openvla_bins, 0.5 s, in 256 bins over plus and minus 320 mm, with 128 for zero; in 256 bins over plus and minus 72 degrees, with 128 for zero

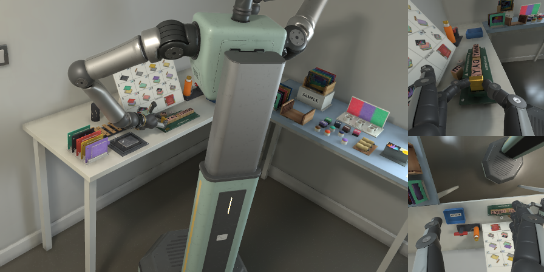R 175 -373 1940, -15 83 54, -65 33 -69, 126, tips 0 -75 145, 23 74 147, 0 74 147, -23 74 147. L -201 -79 1966, 52 -5 85, 70 60 -39, 20, tips 0 20 144, 23 -85 143, 0 -18 146, -23 -87 141. Base. Camera 1074, 15 -83 -54

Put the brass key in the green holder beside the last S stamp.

128 128 128 128 128 128 255 128 128 128 128 128 128 128 128 128 128 128 128 127 131 130 128 128 128 46 128 136 131 128 129 129 128 116 134 128 128 128 128 128 128
